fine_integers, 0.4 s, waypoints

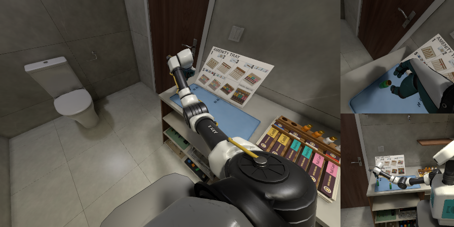R 619 -508 131, 0 0 -100, 58 -82 0, 29, tips 15 25 125, 24 69 125, 7 69 126, -10 40 66, -22 39 59. Base. Head -32 47. Camera 83 -46 579, 55 -36 -76, -52 -85 2
61927,-50813,13110,29943,9475,-37,2946,1478,2480,12462,2385,6923,12519,658,6929,12573,-951,4037,6562,-2153,3894,5943,0,0,0,-5514,8155

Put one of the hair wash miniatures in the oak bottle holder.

62171,-50686,8185,29940,9470,-31,2942,1479,2440,12407,2382,6931,12517,655,6937,12570,-958,4045,6531,-2144,3896,5897,-14,-10,0,-5512,8155
